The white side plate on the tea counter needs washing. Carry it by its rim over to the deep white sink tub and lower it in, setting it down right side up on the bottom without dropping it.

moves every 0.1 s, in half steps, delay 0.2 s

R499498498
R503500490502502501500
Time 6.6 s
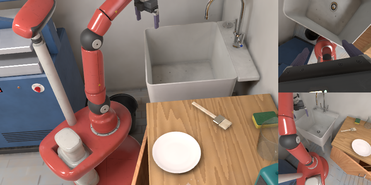C545 R492686549500600500569500428110e432672505

R511500478506506500460
R518502460513514500460
R525502445518518501460
R527506431522522502460
R530506421524526503460
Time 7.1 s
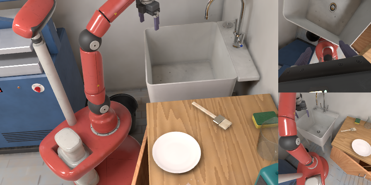C545 R496686542500600507563506423077e430671502

R526506412527528502460
R523506409527528502472
R519508408525528501500
R515510408525530501500
R511510407525530501500
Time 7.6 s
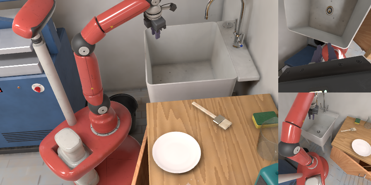C545 R502688520502595530543526413021e423671495

R507510406525530499500
R505512407523530499500
R500512408523530499500
R496512407521530498500
R494512408521530498500
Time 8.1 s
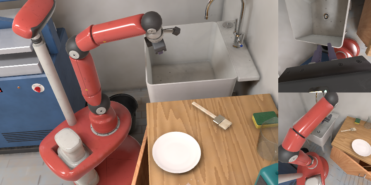C545 R504691497513587548519546413021e418671492

R489512409520532497500
R487514411520532496500
R484514412518532495500
R482516413518534497500
R479516415516534496500
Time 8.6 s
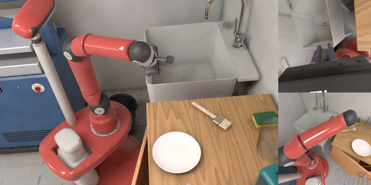C545 R501695473530576558498561421021e416671490

R477516416516534494500
R476516420514534494500
R476518420514536496500
R473518421514536496500
R473518423512536495500
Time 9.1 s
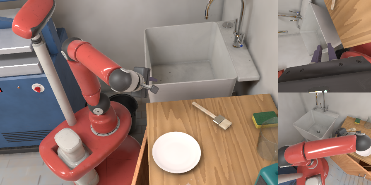C545 R495699452551566555478572434021e416671490

R472518425512536495500
R472518425511536497500
R474520426511538497500
R474520427509538497500
R473520429509536498500
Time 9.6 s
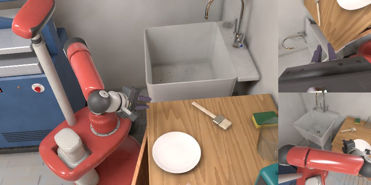C545 R488704432570558543463580453021e419671489

R475522428509536498500
R477522429509538498500
R479522429509538498500
R482522428510538501500
R486524427510536501500
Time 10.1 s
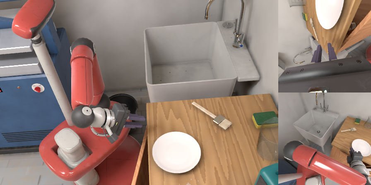C545 R481709413582553522452584474021e427672487

R489522430510534503500
R493522438510532503500
R496518449508526502500
R499512462506520502500
R501506477
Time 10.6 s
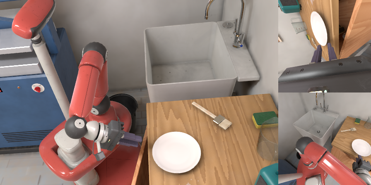C545 R479715396584554503446584496021e440674480

R500502494500504500500
hold
hold
R501498502
hold
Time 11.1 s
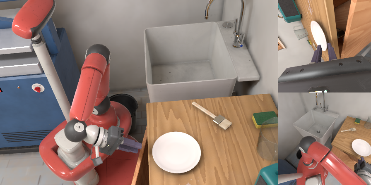C545 R479716393584554500446584500021e442675479

hold
R503496503
hold
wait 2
R511512505
R525526505
